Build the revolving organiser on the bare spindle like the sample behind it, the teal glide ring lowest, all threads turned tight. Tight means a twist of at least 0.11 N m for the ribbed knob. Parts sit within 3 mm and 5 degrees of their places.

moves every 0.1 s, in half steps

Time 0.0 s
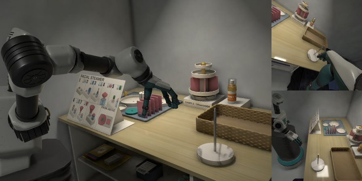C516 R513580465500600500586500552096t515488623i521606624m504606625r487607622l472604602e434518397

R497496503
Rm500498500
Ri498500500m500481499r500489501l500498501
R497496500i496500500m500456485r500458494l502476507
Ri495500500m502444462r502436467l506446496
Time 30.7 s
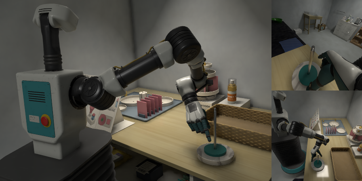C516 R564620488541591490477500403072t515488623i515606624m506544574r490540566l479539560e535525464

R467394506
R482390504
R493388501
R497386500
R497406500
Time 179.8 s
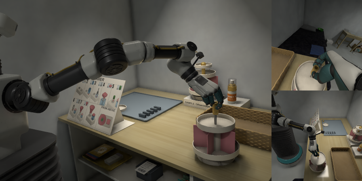C516 R570589486532593517556496417015t515531624i523560625m507560626r491540559l480538557e475528454

hold
hold
R496526498
R496556498
R496562498
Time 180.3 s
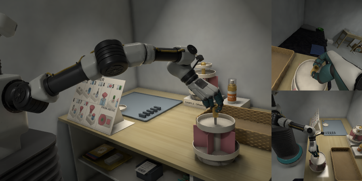C516 R570594486532593517556496417015t516531624i523560625m507560626r491540559l480538557e476529454

R496542498
R494518497
hold
hold
Rt500508498i499497499m500496498l500499501
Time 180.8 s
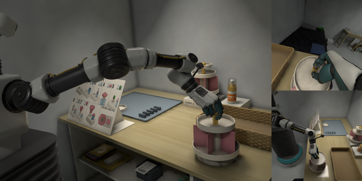C516 R570600486532593517556496417015t516530624i523560625m507560626r491540559l480538557e477531455

Rt500503500i500499500m500499500
R496494498t500499500i500501500m500501500l500501500
Rt500497500i500503500m500503500l500501499
Rt500496500i500504500m500504500
hold
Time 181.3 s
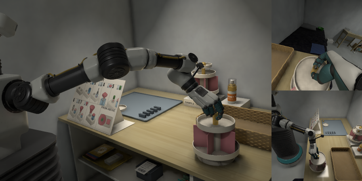C516 R570600486532593517556496417021t516527624i523563625m507563626r490540558l479538556e477531455

Rt500499500i500503500m500504500r500500502l501500501
Rt499501500i500502500r500499503
Rr500500506l500501502
Rl500500501
Rl500500501
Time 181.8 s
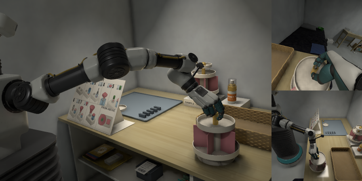C516 R570600486532593517556496417025t515527625i523566625m507567626r491540563l479538558e477531455

R496494498r500500502l500500501
R496486498
R496452498l500501501
R490420498499502501500
R466420499498506507500
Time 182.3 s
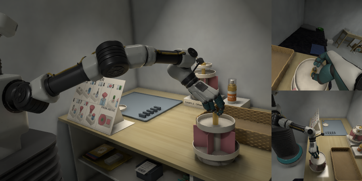C516 R570592486532593517556496417025t515527625i523566625m507567626r491540566l479539559e476529454

R439448500500508514500
R412488506499512523500
R401520515499514525500
R398546523501516527500
R406564529501516527500
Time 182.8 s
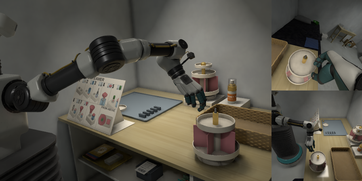C516 R553589488520597514548503413025t515527625i523566625m507567626r491540566l479539560e473525450

R419578528501516527500
R430588525502514526500
R440596521506512524500
R450604517508512523500
R467610509509510519500
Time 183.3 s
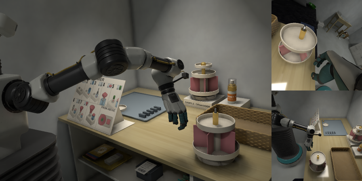C516 R534613495499599516534516407025t515527625i523566625m507567626r491540566l479539560e476530456

R482606504511508514500
R492568500
R496526498
hold
hold
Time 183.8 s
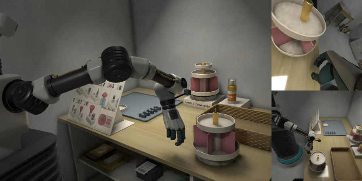C516 R532628495493598521530522407025t515527625i523566625m507567626r491540566l479539560e479535459

hold
B501500503
B502500510
B505500522
B508500534
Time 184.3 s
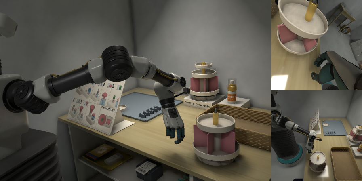C516 R531628501493597521533522408025t515527625i523566625m507567626r491540566l479539560e480535464

B510499545
B512499553
B514500563
B516500569
B517500575
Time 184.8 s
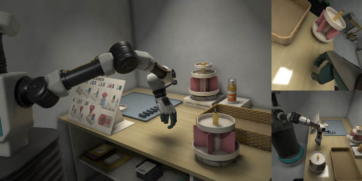C516 R526628543488598519551522417025t515527625i523566625m507567626r491540566l479539560e483535496

B517500578
B518500580
B518500581
B518500578
B517500574
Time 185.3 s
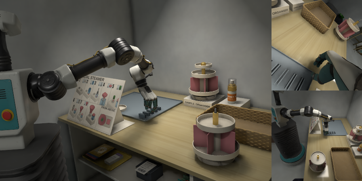C516 R504628598484598514573522435025t515527625i523566625m507567626r491540566l479539560e477535540

B516499570
B514500563
B512500555
B510500545
B507499534
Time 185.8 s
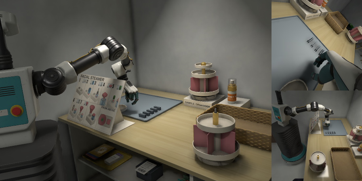C516 R477628634481598511585522453025t515527625i523566625m507567626r491540566l479539560e463535572

B505500523
B502500511
hold
hold
hold
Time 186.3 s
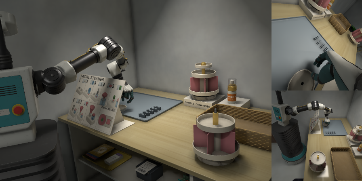C516 R471628640480598510587522456025t515527625i523566625m507567626r491540566l479539560e460535577

hold
hold
R490534501500498500500
R483568502
R486574502500498500500
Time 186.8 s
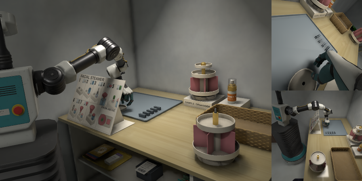C516 R470635641480598509588522457025t515527625i523566625m507567626r491540566l479539560e458537581

R493548501
R497520497
R499504496
Ri500501500
hold
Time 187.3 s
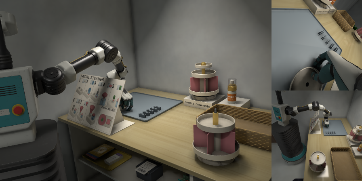C516 R469642641480598510588522457024t515527625i523566625m507567625r491540566l479539560e455540584

Rm499500500
Rt500506500i500496500m500495500
hold
Rm500495500
Rt500505500i500496500m500494500
Rt500505500i500496501m500494500
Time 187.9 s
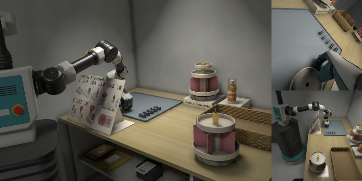C516 R469642641480598509588522457011t515534625i523560625m507559626r491540566l479539560e455540584

Rt500505500m500494500
Rt500505500i500495500m500494500
Rt500505500i500493500m500494500
Rt500505500
Rt500504499i500498499m500497499
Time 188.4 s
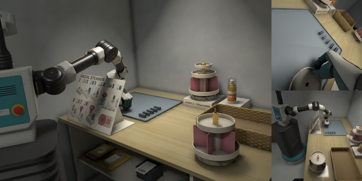C516 R469642641480598510588522457000t515538626i524553626m507553626r491540566l479539560e455540584

Rt500510496i499497498m499496497r499500499l500500499
Rt501515494i499495497m499494496r500500497l501500497
Rt501516494m499493496
Ri499493497m499492496r500500497
Rr500500497l500500497
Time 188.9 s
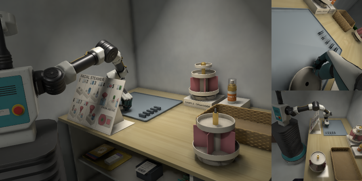C516 R469642641480598510588522457000t515540624i524553625m506552625r490540562l479539557e455540584

hold
Ri498494498r500500497
Rl501499501
hold
hold
Rl501500502
hold
Rl501499502
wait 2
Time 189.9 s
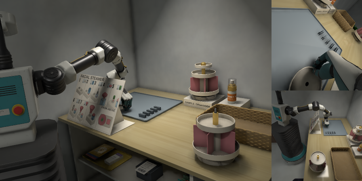C516 R469642641480598510588522457000t515540624i523553625m506552625r491540559l480537557e455540584

hold
hold
R497462497
R502430496
R519404491500506500500
R540400484497510500500
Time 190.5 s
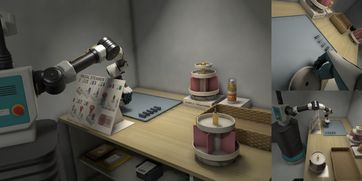C516 R472629640480598510587522455000t515540624i523553625m506552625r491540559l480537558e459536579

R556398480497514500500
R561396477497516500500
R563396473497516500500
R564394472499516499500
R563394470499516499500
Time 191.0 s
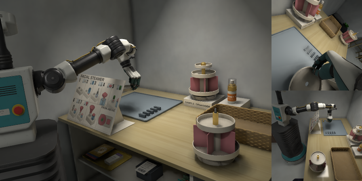C516 R487604635482598511580521444000t515540624i523553625m506552625r491540559l480537558e467534567

R562392469501516499500
R560394468501518499500
R557400467503518497500
R537432478501512499500
R514468489
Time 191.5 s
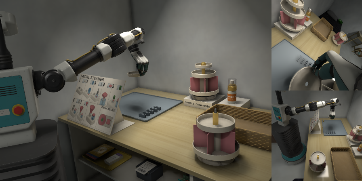C516 R500583629484598514573522435000t515540624i523553625m506552625r491540559l480537558e469531561

hold
hold
hold
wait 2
R496498496
hold
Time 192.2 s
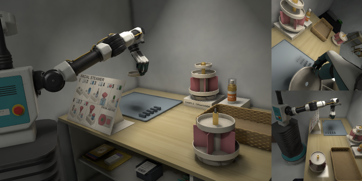C516 R500584630484598514573521435000t515540624i523553625m506552625r491540559l480537558e469530562

hold
hold
hold
B499499494
B497496484
B495494472
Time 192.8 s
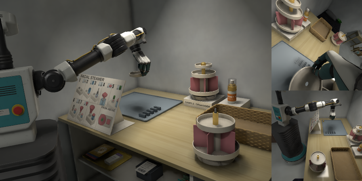C516 R503584627485598514572521434000t515540624i523553625m506552625r491540559l480537558e471531559

B493492461
B491489450
B489487441
B488486433
B487485427
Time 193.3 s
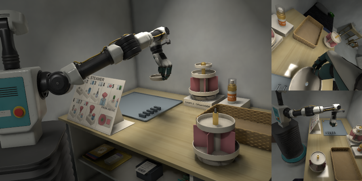C516 R534584589488598517556521420000t515540624i523553625m506552625r491540559l480537558e486531534

B486484423
B485483420
B485483420
B485483420
B485484424
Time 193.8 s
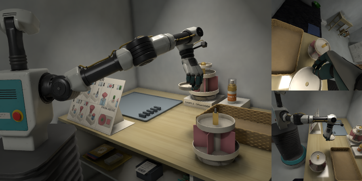C516 R562584529493598520530521407000t515540624i523553625m506552625r491540559l480537558e500531490

B486485429
B488487435
B490489443
B492490452
B494492462
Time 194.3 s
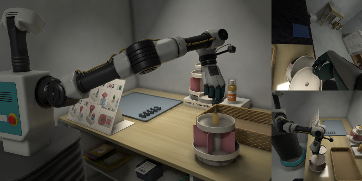C516 R570584482498598521510522403000t515540624i523553625m506552625r491540559l480537558e502530455

B495494474
B497497486
hold
hold
hold
